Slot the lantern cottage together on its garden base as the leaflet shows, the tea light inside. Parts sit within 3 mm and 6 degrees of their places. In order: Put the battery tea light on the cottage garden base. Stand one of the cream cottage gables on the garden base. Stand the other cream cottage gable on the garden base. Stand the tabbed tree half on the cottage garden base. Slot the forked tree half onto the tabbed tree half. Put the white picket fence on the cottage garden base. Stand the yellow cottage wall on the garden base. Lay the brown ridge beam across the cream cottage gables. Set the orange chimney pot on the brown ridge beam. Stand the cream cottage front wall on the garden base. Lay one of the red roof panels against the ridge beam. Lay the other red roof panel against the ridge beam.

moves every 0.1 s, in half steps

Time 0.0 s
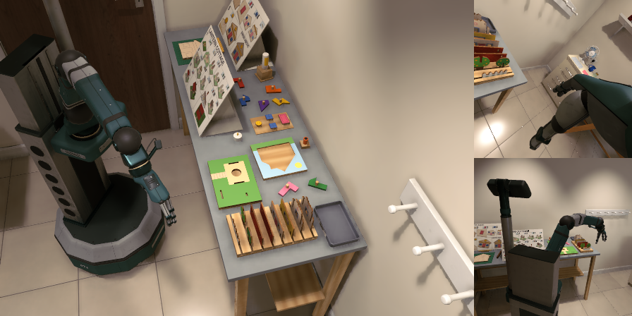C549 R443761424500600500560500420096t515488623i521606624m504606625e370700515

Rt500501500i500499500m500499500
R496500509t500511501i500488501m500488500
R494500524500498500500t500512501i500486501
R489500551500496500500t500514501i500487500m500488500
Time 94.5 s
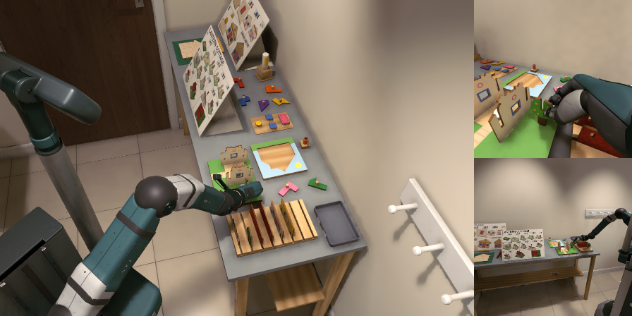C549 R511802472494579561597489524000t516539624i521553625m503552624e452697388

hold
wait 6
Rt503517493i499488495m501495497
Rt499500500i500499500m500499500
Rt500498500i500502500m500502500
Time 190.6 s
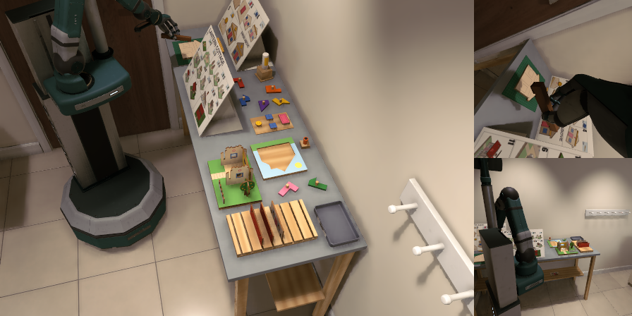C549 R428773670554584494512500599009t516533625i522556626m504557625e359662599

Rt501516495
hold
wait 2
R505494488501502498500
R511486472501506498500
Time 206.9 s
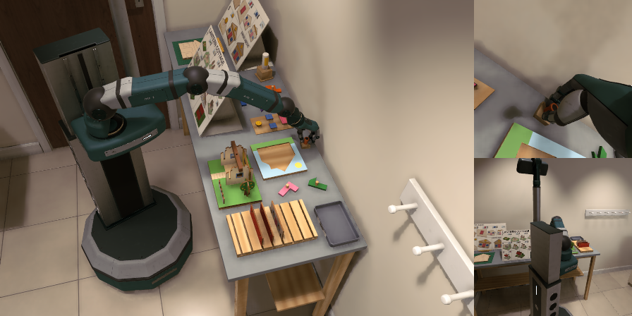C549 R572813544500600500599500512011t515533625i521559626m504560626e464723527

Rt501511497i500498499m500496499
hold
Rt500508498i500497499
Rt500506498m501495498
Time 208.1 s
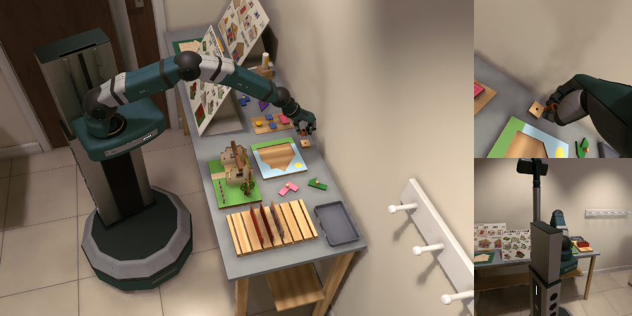C549 R565797541501600500599499511009t516535625i521560625m504560626e459708526

R423430472500504500500t500509498
R420430472500504503500t500510497
R420430472500504503500
R419432471i500495498
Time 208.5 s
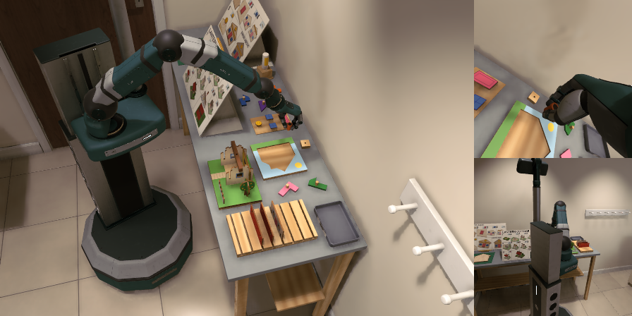C549 R548783536501600500600499508009t516536625i521560625m504560626e446687523

R417438466499504502500
R412456460500506503500
R407474456500508503500
R405488452500508503500
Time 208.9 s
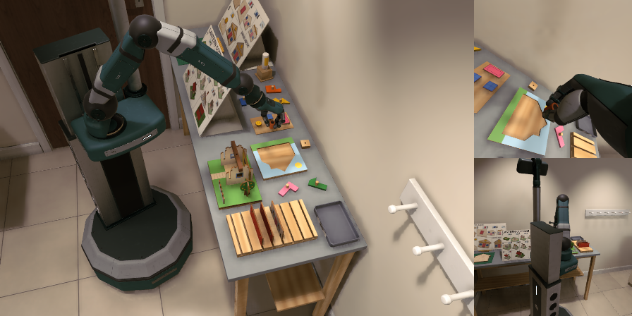C549 R530775528501600500600499504009t516536625i521559625m504560626e431672520

R403494448499508502500
R402498447499510502500
R404502446500512503500
R414506441500514503500
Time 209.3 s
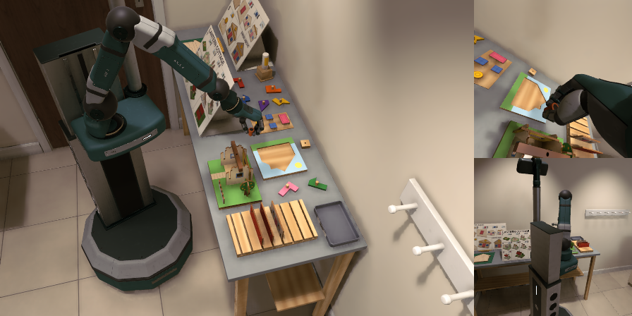C549 R510775517501600500600499496009t516536625i521559625m504560626e417664516

R428510437499514502500
R450514437499514502500
R473518445499512502500t499509497m500494497
R488516457499510502500t499508497i500497499
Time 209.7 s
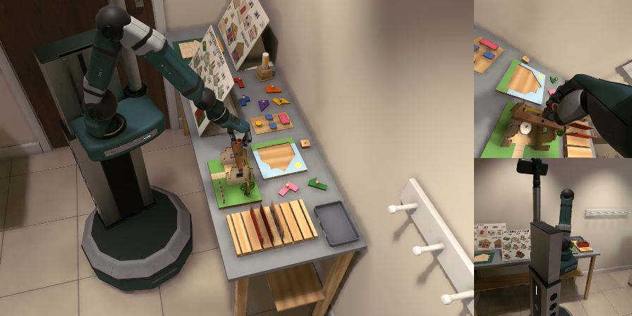C549 R501778506500600500599500487009t516536625i521559625m504560626e411662514

R493510471t499506498i500498499m500495498
R495502483500504500500t499507498m500496498
R498500493500502500500
hold
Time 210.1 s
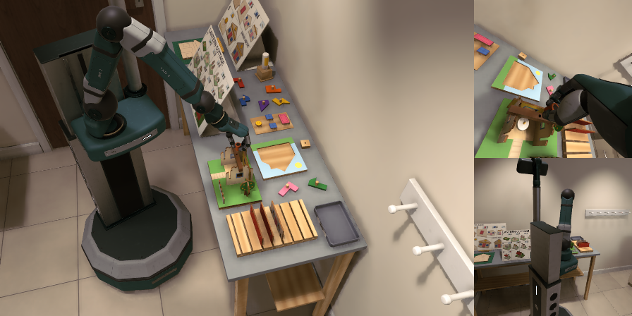C549 R500778503500600500599500485009t516535625i521559625m504560625e411662513

hold
Rt500507498
hold
hold
hold
Rt499507498
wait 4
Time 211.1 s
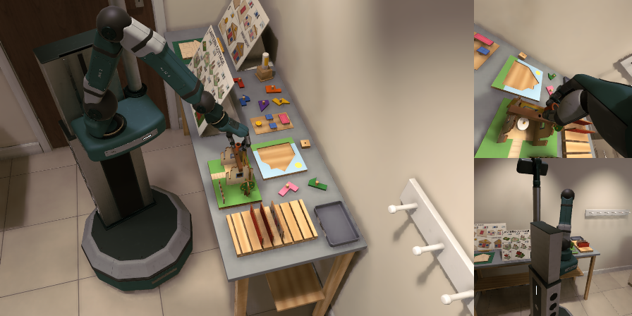C549 R500778503500600500599500485009t516535625i521559625m504560625e411662513

R497504500497496500500
R497510500494492498500
R496514502493490497500
R496514502491490495500
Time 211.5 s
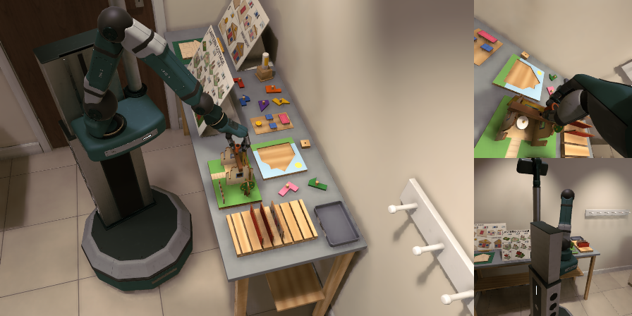C549 R500780503502600496600498491009t516535625i521559625m504560625e412662513

R495512503494492495500
R496508502495494496500
hold
hold
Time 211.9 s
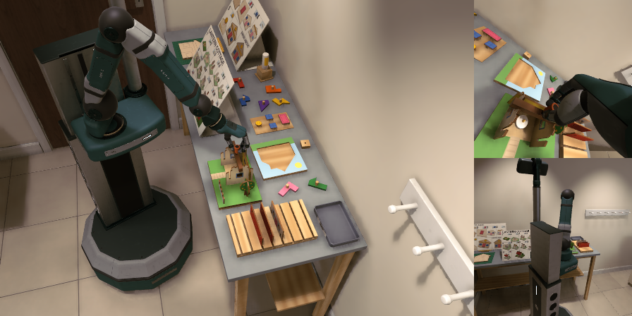C549 R500782503504600493600495494009t516535625i521559625m504560625e412663513

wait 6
R499502502
R499504502
R500506500
R498506499
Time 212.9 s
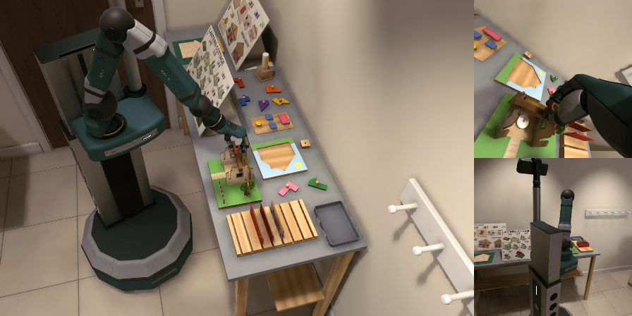C549 R499783504504600493600495494009t516535625i521559625m504560625e413663513

R498506499
R500508500
R500510500
R500510500
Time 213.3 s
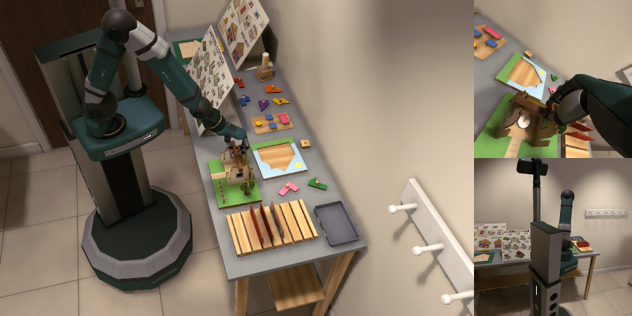C549 R499785504504600493600495494009t516535625i521559625m504560625e414663513

R500510500
R500508500
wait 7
Rt500503499i500499500m500498499
Rt501500500i500499500m500499500
Rt500498500i500502500m500502500
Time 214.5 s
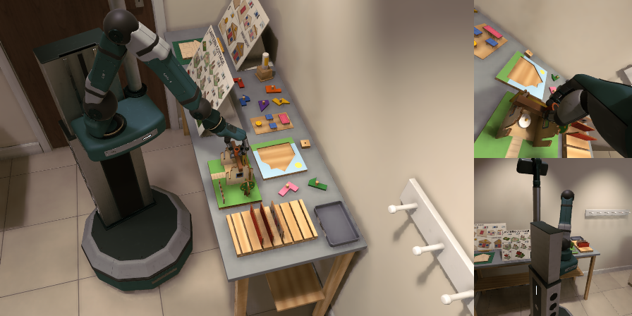C549 R499786504504600493600495494010t516534625i521560625m503560626e416664512

Rt500496500i500504500m500504500
Rt499488499i500512500m500511499
Rt499488500i500511501m500510500
Rt500492500i500506500
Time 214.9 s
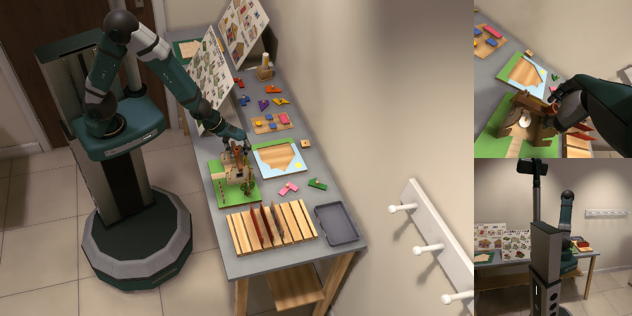C549 R499786504504600493600495494032t515523624i521571625m503571625e416664512

Ri500501500m501502500
hold
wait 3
R500492500
R500478500
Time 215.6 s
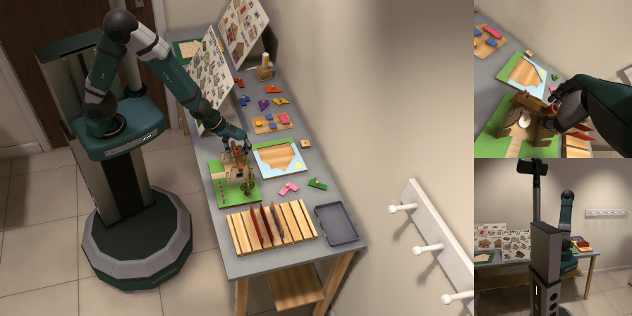C549 R499785504504600493600495494034t515522624i521571625m504572625e415664512

R503462500497498500500
R510450500496494499500
R525454504491488498500
R539474508487480497500
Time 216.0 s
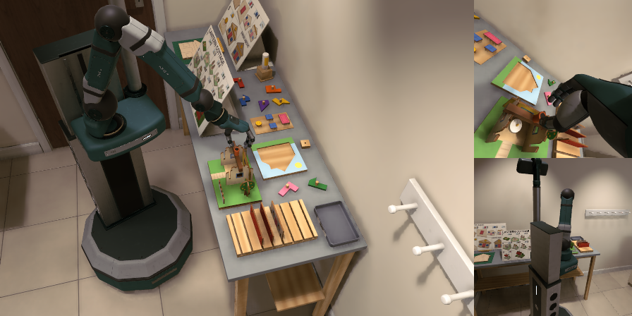C549 R503776504506599489600494501034t515522624i521571625m504572625e410662513

R550494512481474498500
R554502513478472495500
R553510514479472494500
R550524512479474494500
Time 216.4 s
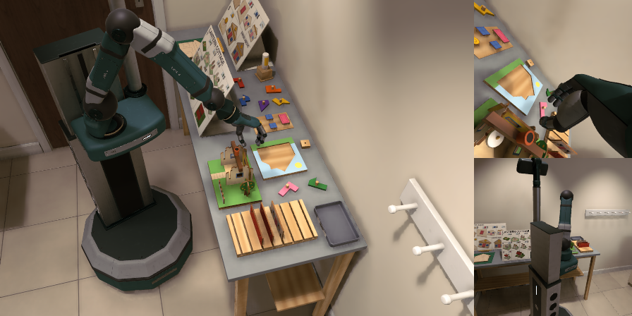C549 R514777506512596476597493521034t515522624i521571625m504572625e417664514

R544536509482478493500
R534544509487482494500
R522540508491488495500
R515528504494492498500
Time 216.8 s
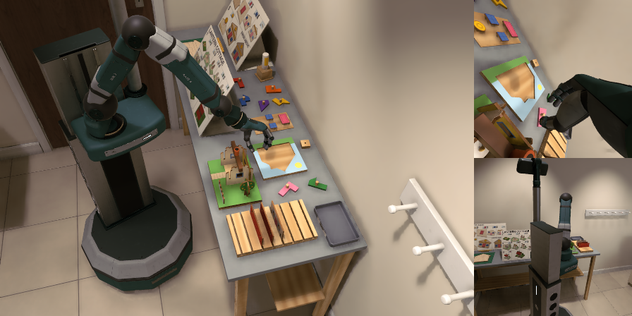C549 R521785507518593469594493533034t515522624i521571625m504572625e427670514

R507516503
hold
hold
hold
hold
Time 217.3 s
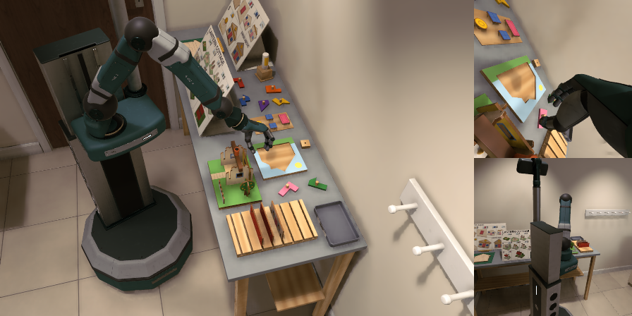C549 R521786507518593469594493534034t515522624i521571625m504572625e429671514

B501500499
B504500490
B510500474
R501500496 B516499455
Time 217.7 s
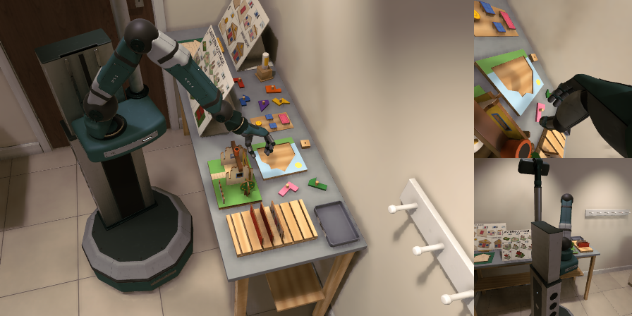C549 R522786498517593468595493530034t515522624i521571625m504572625e429671511

R500502493500500500500 B522499442
B524499435
B525499435
B522499439
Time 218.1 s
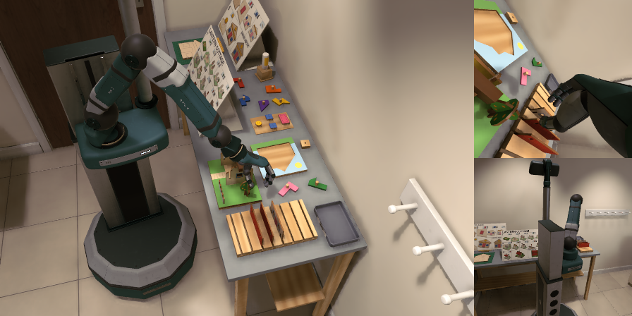C549 R518787463511593465599493512034t515522624i521571625m504572625e430671493

B518499451
B511499469
R500498504
R500498504
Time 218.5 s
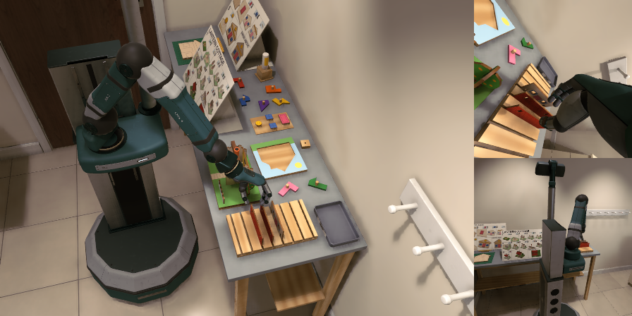C549 R515787449508593465600493504034t515522624i521571625m504572625e429671483

hold
hold
hold
hold
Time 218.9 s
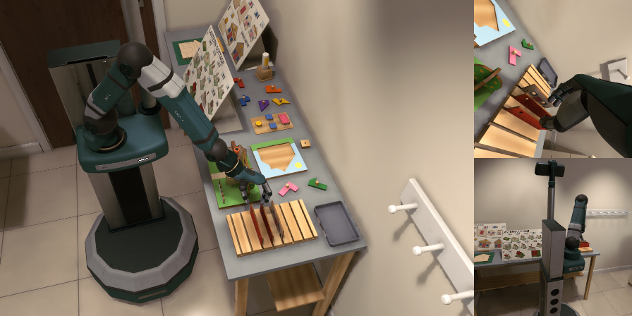C549 R515786449508593465600493505034t515522624i521571625m504572625e429671483

R508504501496496500500t500503500i500499500m500498500
R519510501492492499500t500506500i500491500m500490500
R532520500487484499500m500496500
R545526500482480502500t500505500i500496500m500495500
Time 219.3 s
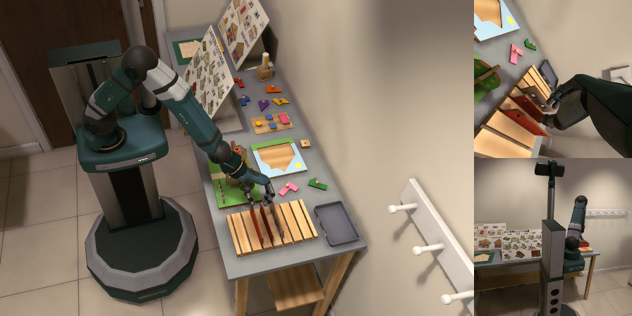C549 R520789449511590459599494513022t516527624i521563625m504565625e432673483

R553530501478476500500t500504500i500498500m500497500
R555530502477476499500t499500500i499500500m499500500
R546526503479478498500t500504499i499496500m500499500
R537520504484482498500t500502500i500499500m500498500
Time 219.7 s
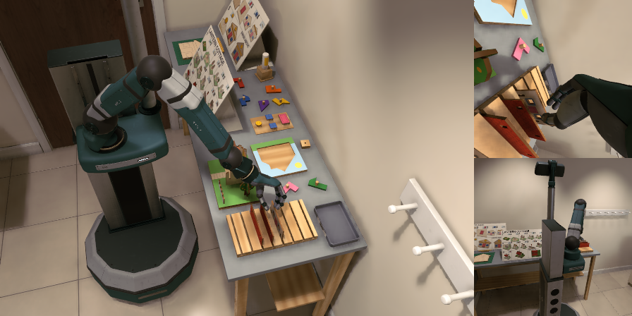C549 R531795449518583448596497529016t515531624i521561625m504564625e441680482

R525514501488488497500t500503499i500499499m500498499
R514510501494494500500t500499500i500501500m500501500
Rt500503499i500498500m500499500
R502500501498498499500t500506498i500495499m500498499
